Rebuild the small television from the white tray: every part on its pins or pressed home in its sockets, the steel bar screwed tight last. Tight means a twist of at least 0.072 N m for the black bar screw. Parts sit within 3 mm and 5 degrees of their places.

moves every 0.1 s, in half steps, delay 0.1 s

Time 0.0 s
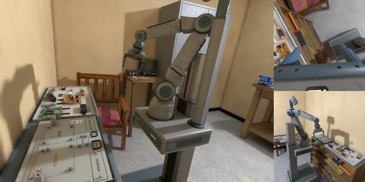C517 R495544513479594525597522496110e585472459

hold
B500500498
B500500494
B500500487
B499500479
B499500472
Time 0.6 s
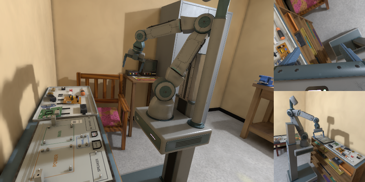C517 R496544514480594526597522494110e585472458

B499500466
B499500460
R500500500 B498500454
B498500449
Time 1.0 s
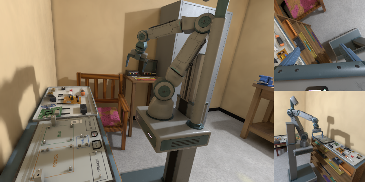C517 R501544520482594528596522486110e585472456

B498500444
R500500500 B498500439
B497500434
B497500430
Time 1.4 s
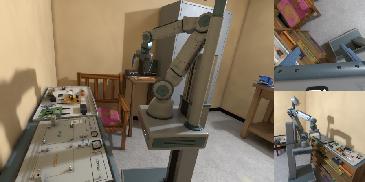C517 R515544529488594530592522468110e585472451

B497500426
R500500502 B498500422
B498500419
B497500417
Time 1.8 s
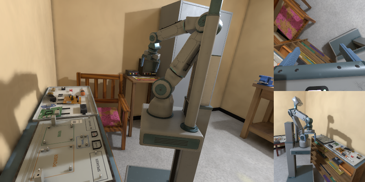C517 R532544537494594532583522449110e583472445

B496500415
B497500413
B497500412
B497500411
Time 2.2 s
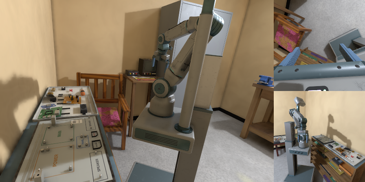C517 R553544541503594533568522430110e580472439

B497500411
B497500412
B497500414
B497500415
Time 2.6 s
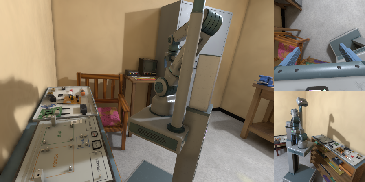C517 R575544540511594531548522415110e575472435

B497500417
B497500420
B497500423
B497500427
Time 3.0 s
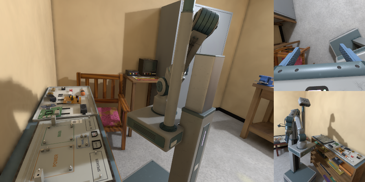C517 R593544534517594528529522407110e571472432

B497500431
B497500435
B498500440
B498500446
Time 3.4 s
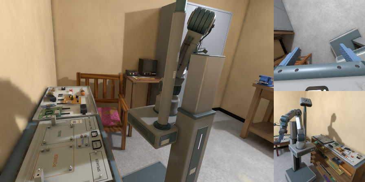C517 R610544524523594523507522403110e565472429

R498500500 B498500452
B498500457
B499500463
B499500470
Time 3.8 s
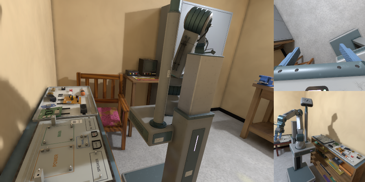C517 R619544516526594520493522403110e562472429

B499500476
B499500483
R500500502 B500500489
hold
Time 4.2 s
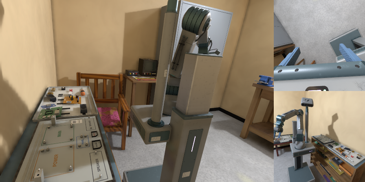C517 R623544512527594518487522403110e560472429

B507500499
B519500500
B533500500
B546500501
